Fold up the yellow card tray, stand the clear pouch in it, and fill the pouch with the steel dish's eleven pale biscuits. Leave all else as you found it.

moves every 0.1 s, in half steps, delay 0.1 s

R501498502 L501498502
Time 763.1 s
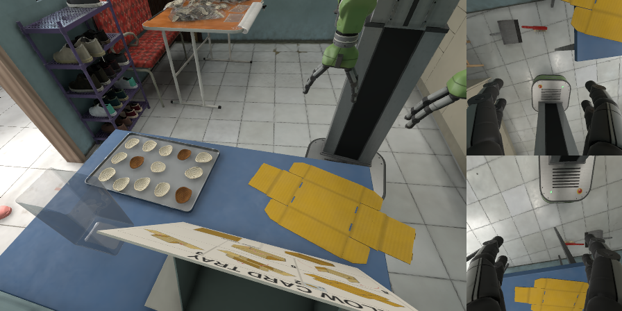C547 R572605416500600500591500460126t518426647i518574647m482574647r482426647e600568483 L625599361500600500408500540126t518574647i518426647m482426647r482574647e671563416

B502497501
B507489504
B514478509
B521467514
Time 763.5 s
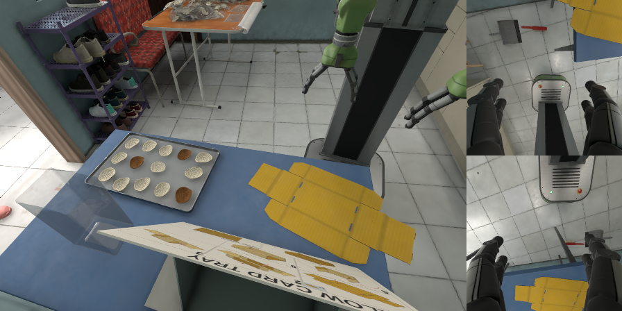C547 R570604415500600500592500460126t518426647i518574647m482574647r482426647e598568482 L624598361500600500408500539126t518574647i518426647m482426647r482574647e669563416

B527457517
B532450519
B535447521
B536446522
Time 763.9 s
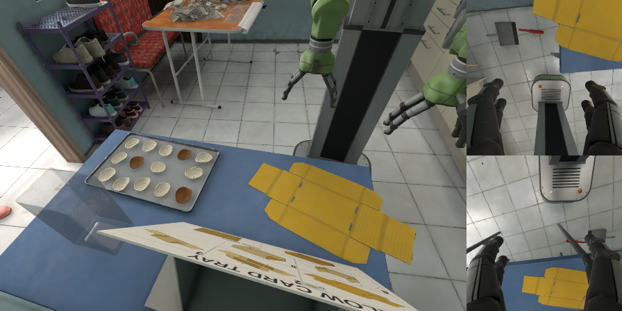C547 R550605407500600500594500465126t518426647i518574647m482574647r482426647e578568477 L606598356500600500406500535126t518574647i518426647m482426647r482574647e652563414

B535446522
B533449521
B529455519
B524462515
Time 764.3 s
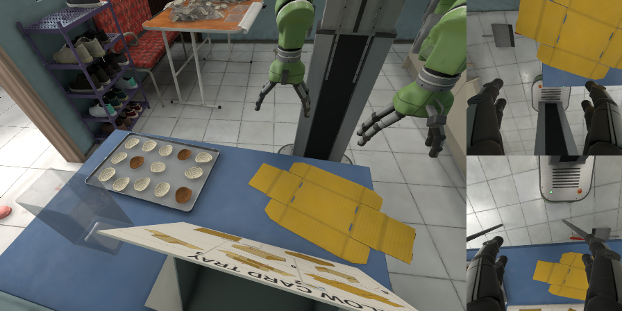C547 R529605396501600500596500471126t518426647i518574647m482574647r482426647e552568467 L588599349501600500404500529126t518574647i518426647m482426647r482574647e630563410

B518472511
B511483507
hold
hold
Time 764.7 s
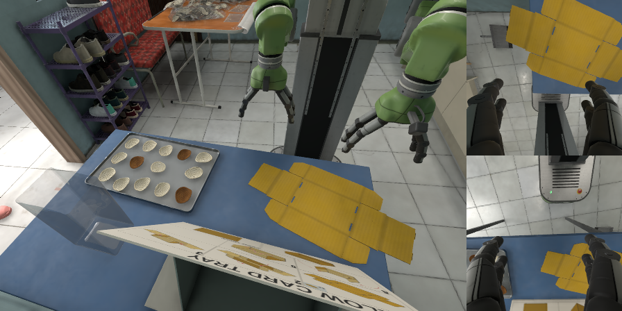C547 R518605391501600500597499474126t518426647i518574647m482574647r482426647e537568462 L579599345501600500403501526126t518574647i518426647m482426647r482574647e618563407

hold
R501500502
hold
hold
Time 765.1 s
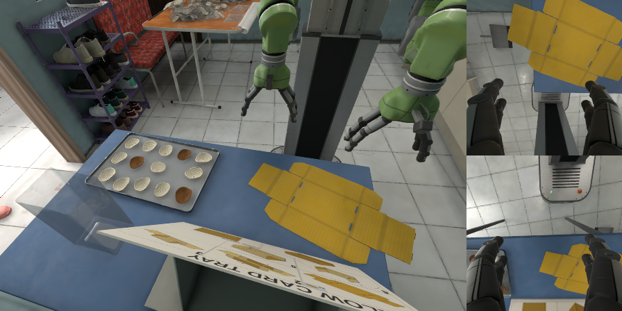C547 R520604391500600500597500474126t518426647i518574647m482574647r482426647e537568462 L581598346500600500403500526126t518574647i518426647m482426647r482574647e618563407

hold
hold
hold
hold
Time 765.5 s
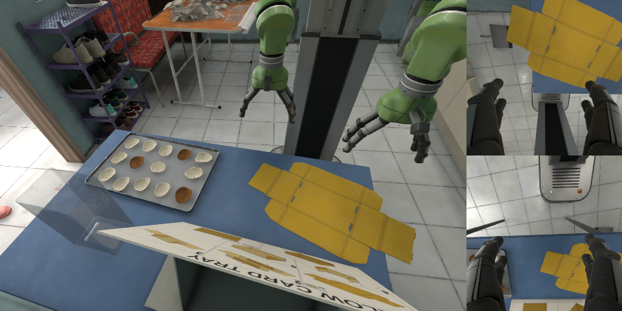C547 R519605391500600500597500474126t518426647i518574647m482574647r482426647e537568461 L580598345500600500403500526126t518574647i518426647m482426647r482574647e617563407

hold
R500492500e500494500 L500492500e500494500
R500480500e500480500 L500480500e500480500
R501468502e500468500 L501466502e500468500
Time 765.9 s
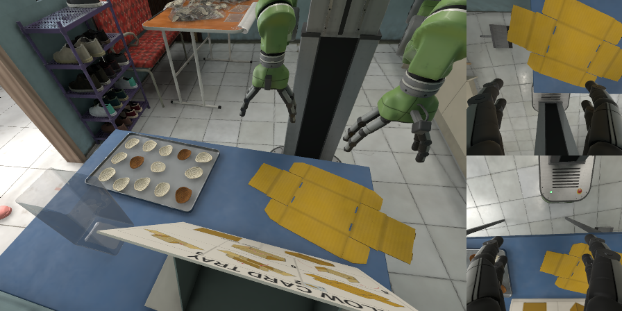C547 R519603391500600500597500474126t518426647i518574647m482574647r482426647e537567461 L580597345500600500403500526126t518574647i518426647m482426647r482574647e617563406

R502466504e500466500 L502466504e500466500
R502476504 L502476504
hold
hold
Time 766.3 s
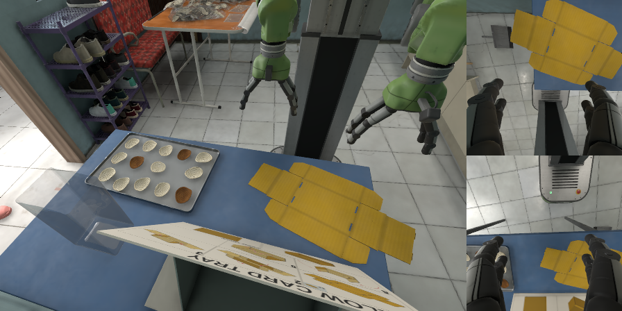C547 R519598391500600500597500474126t518426647i518574647m482574647r482426647e537561461 L580592345500600500403500526126t518574647i518426647m482426647r482574647e618557407

hold
hold
hold
hold
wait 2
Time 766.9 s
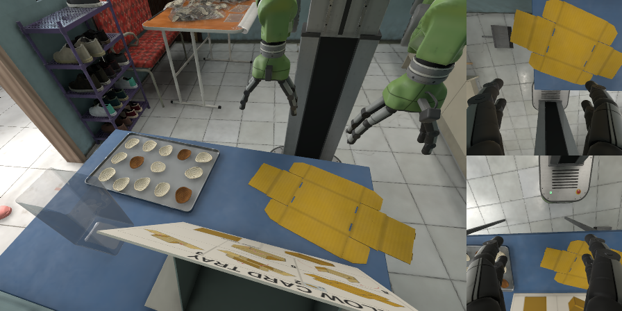C547 R519598391500600500597500474126t518426647i518574647m482574647r482426647e537561461 L580592345500600500403500526126t518574647i518426647m482426647r482574647e618556407

hold
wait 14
R496498480501490497500t500505500i500495500m500495500r500505500 L500508500500490500500t500495500i500505500m500505500r500495500
R488498456502478495500t500510500i500490500m500490500r500510500 L497516499500478500500t500489500i500511500m500511500r500489500
R486498444502472495500t500511500i500489500m500489500r500511500 L496522497500472500500t500488500i500512500m500512500r500488500e498516496
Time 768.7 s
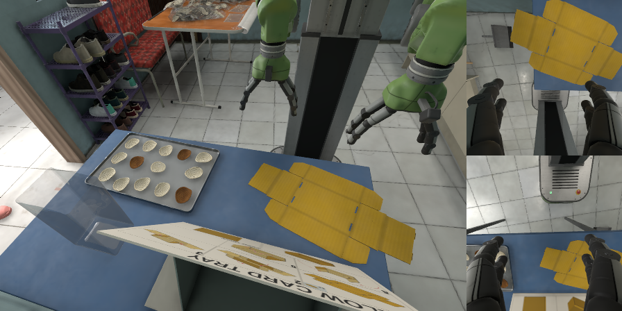C547 R519598390501600500597499476126t518428647i518572647m482572647r482428647e537561460 L580592345500600500403500524126t518573647i518427647m482427647r482573647e617557406

R486498444500472496500t500509500i500489500m500489500r500511500e483500439 L497524495500472500500t500491500i500511500m500511500r500489500e499510498
R487498446500474496500t500507500i500489500m500489500r500511500e483500439 L498522496500474500500t500494500i500511500m500511500r500489500e500510500
R487498446500474496500t500506500i500489500m500489500r500511500e481496440 L497522499498474501500t500495500i500511500m500511500r500489500e500512500
R490496447500474496500t500505500i500489500m500489500r500511500 L497520499498474501500t500495500i500511500m500511500r500489500e501510502
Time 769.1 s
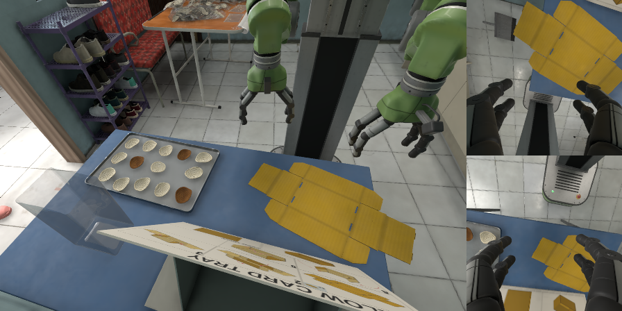C547 R516598378505600503600495496101t518441647i518558647m482558647r482442647e533560446 L579597344501600501400500504101t518559647i518443647m482443647r482557647e617560406

R492500447500474496500t500506500i500489499m500489499r500511499 L499520498500474500500t500493499i500511498m500511498r500489498e500508500
R498506449500472496500t500507500i500489494m500489494r500511494 L498520496500474500500t500492500i500504500m500504500r500496500e499508498
R503512451500472496500t500508500i500488489m500488489r500512489e494498472 L498522496500472500500t500492500i500504499m500504499r500496499e499510498
R512516455500474496500t500509497i500488485m500488485r500512485 L496522497500472500500t500496500i500503500m500503500r500497500e499510498
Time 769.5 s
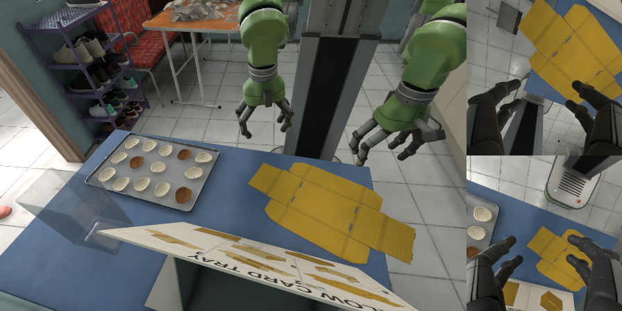C547 R514599366508600506598491515079t518449647i518543645m482543645r482457645e530557434 L578602343500600500401500485080t518551646i518455646m482455646r482545646e617562406

R519520458500474496500t500509494i500489489m500489489r500511489e496496475 L496522497498474501500t500496500i500515498m500515498r500485498e499512498
R524524460500472496500t500509490i500490494m500490494r500510494 L496522497498474501500t500501500i500501500m500501500r500499500
R528528460500472496500t500510488i500492498m500492498r500508498 L499520498500474500500t500498500i500499500m500499500r500501500
R531530461499474494500t500511490i500495500m500495500r500505500 L498520496500474500500t500490499i500509498m500509498r500491498
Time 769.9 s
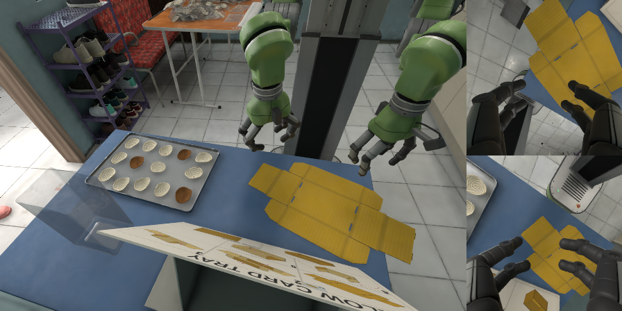C547 R517603357510599509593488534052t518461641i518528631m482528631r482472631e529556426 L577607342500600500406500465066t518546647i518463645m482463645r482537645e617564406

R529530462499474494500t500509494 L498522496500474500500t500498500i500497500m500497500r500503500
R529530462500474496500t500507497 L496522497498474501500t500500499i500495500m500495500r500505500
R529528462500474496500t500497502i500497499m500497499r500503499 L497522499498474501500
R530530463500472496500t500504500i500499500m500499500r500501500 L499520498500472500500
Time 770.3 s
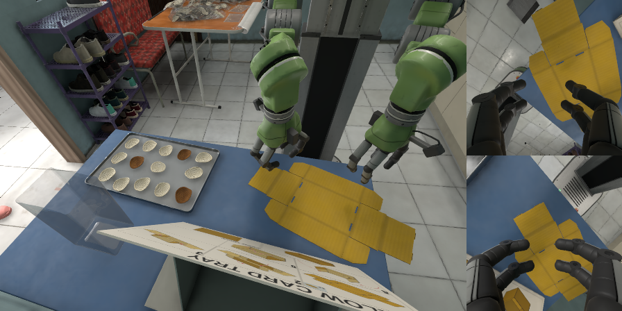C547 R523610349512599512584483551035t518473631i518523631m482523631r482477631e529557417 L577612341500600500415500448066t518542646i518461645m482461645r482539645e616568405

R530530463499472494500 L498520496500472500500
R532530462499474494500i500501500 L496522497500474500500
R531528461499474494500i500501500m500501500r500499500 L496522497500474500500
R529530462500474496500 L497520499498474501500
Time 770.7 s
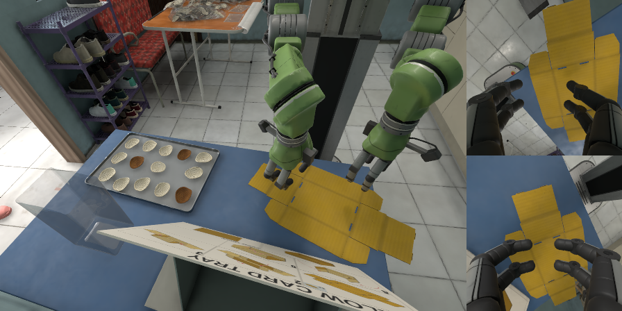C547 R529616340513598516572480567030t518476631i518522630m482522631r482478631e530557407 L576617340500600500427501432069t518543646i518457645m482457645r482543645e616571404

R527532465500474496500 L499522498498474501500
R522536470500478496500 L499526498500476500500
R517542473500482496500 L499530498500480500500
R508550477498490496500 L498540501
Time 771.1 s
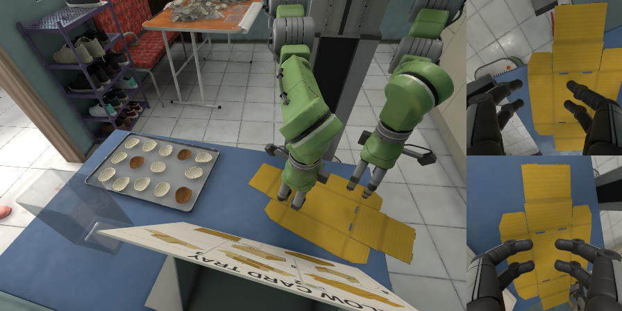C547 R535623333513597520558476578030t518477631i518523630m482523631r482477631e531556397 L576622340500600500441500419070t518543646i518457645m482457645r482543645e615574404

R501550486497496499500 L498546501
R499536494 L499536503
R499516498 L501516502
R501504502
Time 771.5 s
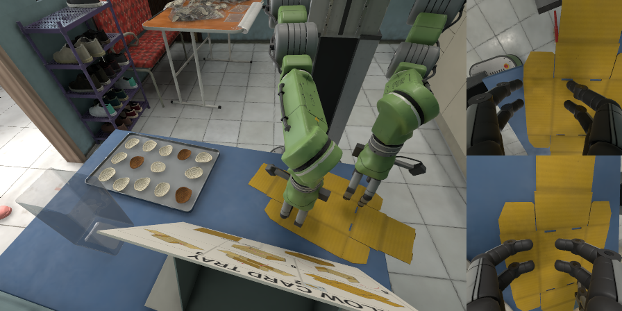C547 R535632329513597521553475581030t518477631i518523630m482523631r482477631e532557392 L575630339501600500444501417070t518543646i518457645m482457645r482543645e616578404

hold
hold
L500498500500498500500
hold
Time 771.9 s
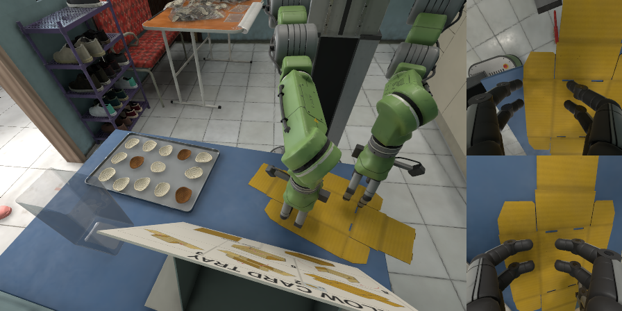C547 R535633329513597520553476581030t518477631i518523630m482523631r482477631e532558392 L575631339500600500444500417070t518543646i518457645m482457645r482543645e616578404

hold
hold
hold
L500498504
R500496504 L500498504
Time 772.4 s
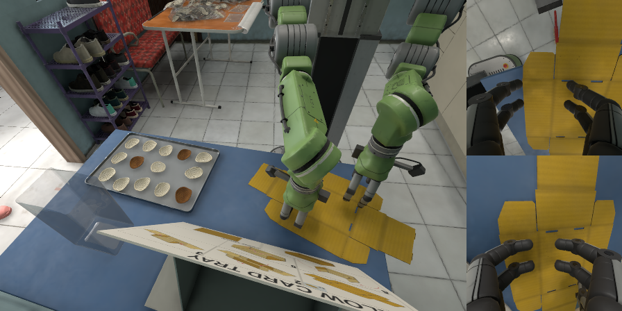C547 R535633329513597520554476581030t518477631i518523630m482523631r482477631e532558392 L575631339500600500445500416070t518543646i518457645m482457645r482543645e616578404

hold
hold
hold
R494514501 L498500501
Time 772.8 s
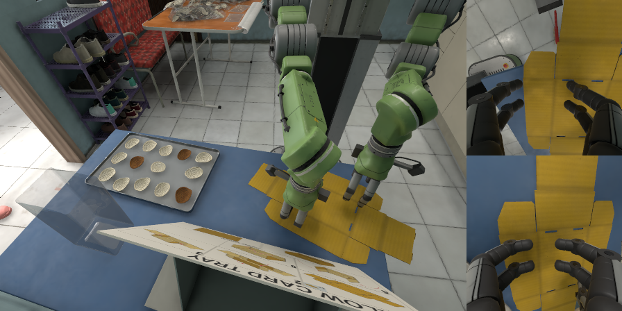C547 R535633329513597520554476581030t518477631i518523630m482523631r482477631e532558393 L575631339500600500445500416070t518543646i518457645m482457645r482543645e616578404

R488526499 L496500502
R489526501 L494502501
R496516500 L494502501
R499508503 L494502501
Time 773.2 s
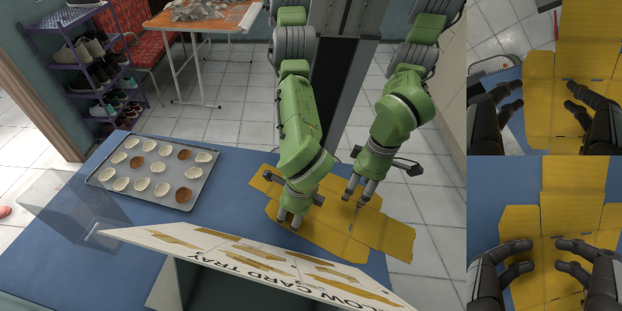C547 R534638329513597521554475581030t518477631i518523630m482523631r482477630e531559391 L574631339500600500445500416070t518543646i518457645m482457645r482543645e615578404

R503504505 L496500505
R508504519500490500500 L498500526500492500500
R515504533500482500500 L502500551500482500500
R518504542502478499500 L505500565500478500500
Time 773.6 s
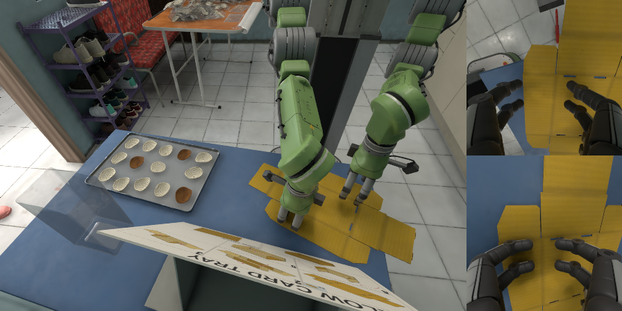C547 R534638330512597520550477583030t518477630i518523630m482523631r482477630e531560392 L573632343501600500448500414070t518543646i518457645m482457645r482543645e615578405

R519502544502478499500 L504500568500478500500
R519502544502478499500r500500501 L503500564500478500500
R520504542502476499500 L502502563500478500500
R519504540502476499500 L504502563501478502500
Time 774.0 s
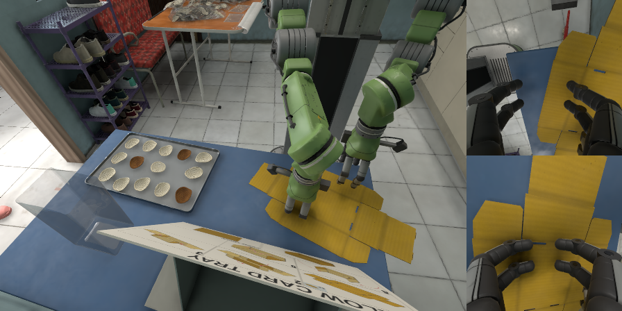C547 R538638338509597521537477590030t518477630i518523630m482523631r482477630e534563400 L574632356500600499463499407070t518543646i518457645m482457645r482543645e621581415

R518502538502478499500t500500501 L505502561503480501500
R511502528 L503500539502488499500
hold
L499500503
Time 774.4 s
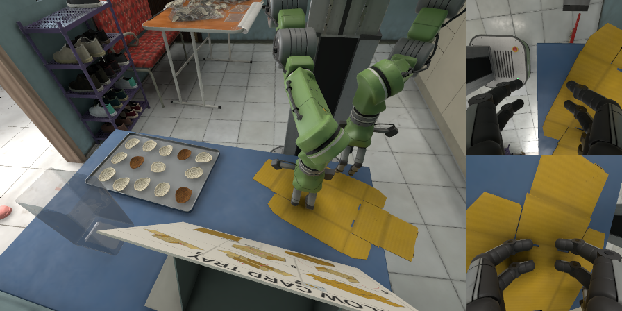C547 R540638344506597522526477594030t518477631i518523630m482523631r482477631e536565406 L575632366500600499474499403070t518543646i518457645m482457645r482543645e626583422

hold
R502504504502498499500r500499500 L500500500
R505504509502496499500 L499498494500502500500
R505502513502496499500t500498501 L499496489
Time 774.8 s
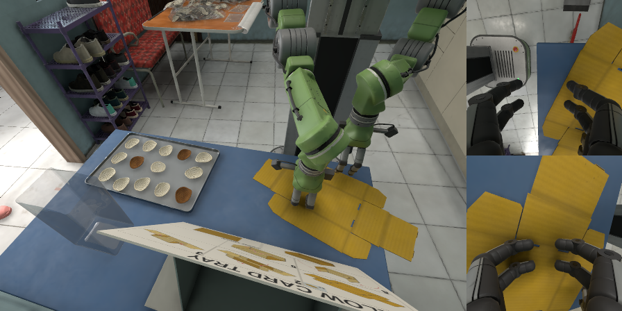C547 R540638344506597522525477594029t518478631i518523630m482523631r482478630e536565406 L575632366500600500474500404070t518543646i518457645m482457645r482543645e626583422

R507504517502494499500 L499498498
R508504516502494499500 L501500511500498500500
hold
hold
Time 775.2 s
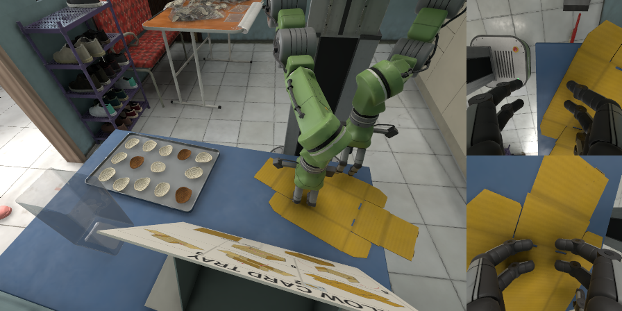C547 R541638346505597522522477595030t518477630i518523630m482523631r482477630e536566408 L575632366500600500474500403070t518543646i518457645m482457645r482543645e625583422

R501504506
hold
hold
hold
R500496504t500492501i500506500m500506500r500493501 L499498480500506500500
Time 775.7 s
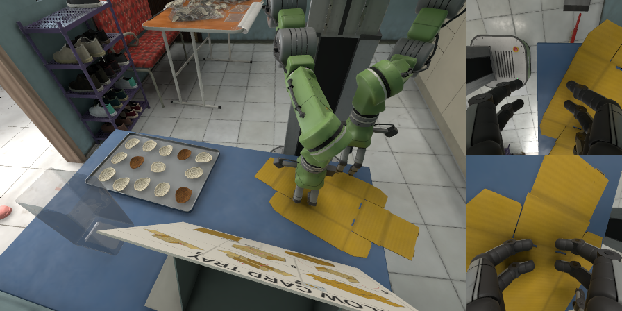C547 R542638346505597523521477595030t518477630i518523630m482523631r482477630e536566409 L575632366500600500474500403070t518543646i518457645m482457645r482543645e625583422

R500488504t500485503i500511503m500511503r500486503 L496498459500514500500
R500486500496508502500t500480509i500515510m500515510r500484510 L492498447500518500500
R502488495491518505500t500486513i500511512m500511512r500490512 L494500446498518501500
R501490493489524506500t500493511i500508510m500509510r500495510 L495500448498518501500
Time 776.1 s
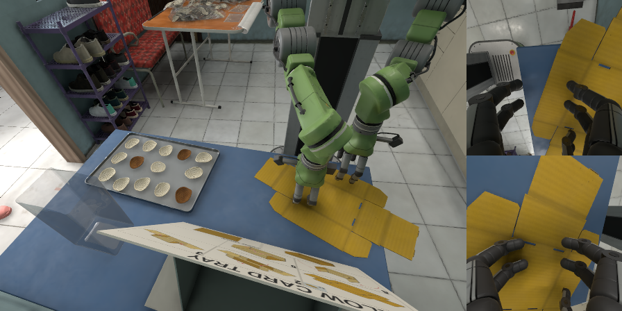C547 R542635346505598520525479594059t518462637i518536637m482536637r482464637e536565409 L574632357500600501464501407070t518543646i518457645m482457645r482543645e622582417

R502496495489524506500i500505506m500505506r500492508 L495498448498516501500
R501498493489524506500t500495503r500491506 L494498446498516501500
R500498491489524506500t500496500r500491504 L494500446500518500500
R500496491489524506500t500501499r500492502 L492500447500518500500
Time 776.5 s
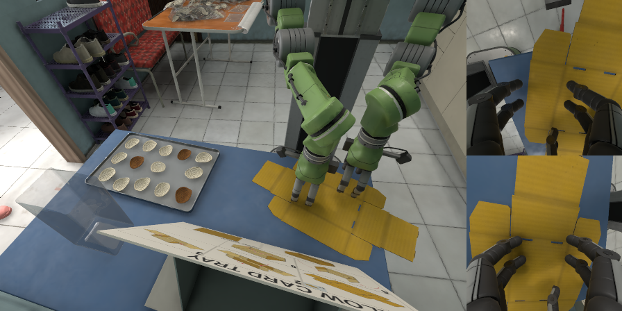C547 R542633344504599511542489590070t518457646i518543645m482543645r482459647e537568413 L573632346500600500453500412070t518543646i518457645m482457645r482543645e617580409

R501494493489522506500t500501500r500493500 L492498447498518501500
R502492492487522505500r500499499 L494498451498518501500
R503492494487522505500r500503498 L496498454498516501500
R503502496493514504500r500504498 L498506471498510501500
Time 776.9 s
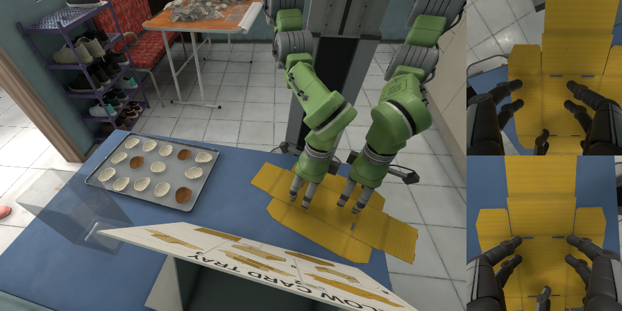C547 R542633341501600502557498582070t518457645i518543646m482543646r482453647e537570417 L571632335500600501442501419070t518543646i518457645m482457645r482543645e613577400

R502512499 L501512488
R501514502r500501499 L500516500
R501512502 L499514503
R499508503 L500508504
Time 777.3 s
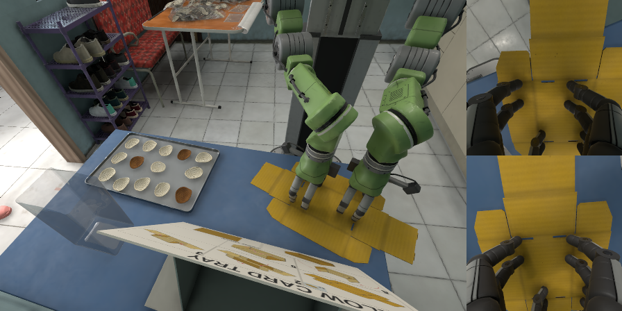C547 R542635341500600500560500580070t518457645i518543646m482543646r482457645e537572418 L571635332500600501439500420070t518543646i518457645m482457645r482543645e612577397

hold
R499504507500496500500 L502504512500494500500
R497504511500490500500 L502504521500490500500
R496504518500486500500 L504504532500486500500
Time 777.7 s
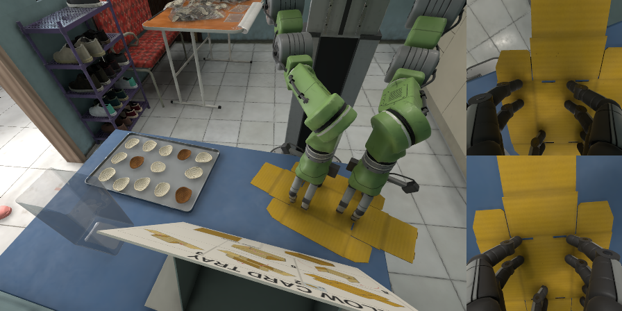C547 R542635341500600500559500581070t518457645i518543645m482543645r482457645e537572418 L571635332500600500441500420069t518543646i518458645m482458645r482543645e612577398

R496504522498482501500 L504504541500480500500
R498504526498478501500 L503504548500478500500i500498501
R498504526501476502500 L502504551500478500500i500497501m500498501
R500504525501476502500m500501500 L502504551502476499500
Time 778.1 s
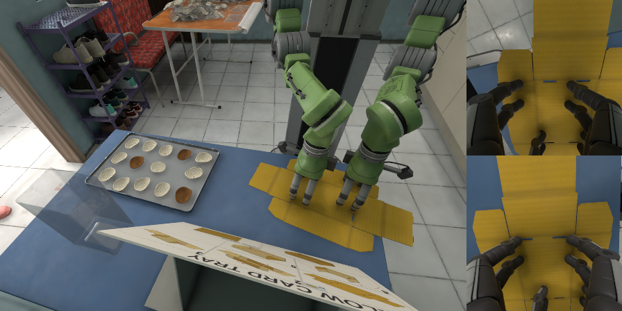C547 R542635345501600500547500588069t518457645i518542645m482542645r482457645e537573422 L571635341500600500453500412068t518543646i518459645m482458645r482543645e614580404

R499504523500478500500 L501504549502476499500
R499504523500478500500i500501500 L502504546500478500500m500498500
R499504523500478500500 L502504546500480500500i500497500m500498500
R501504522500480500500 L502504542500480500500m500497500
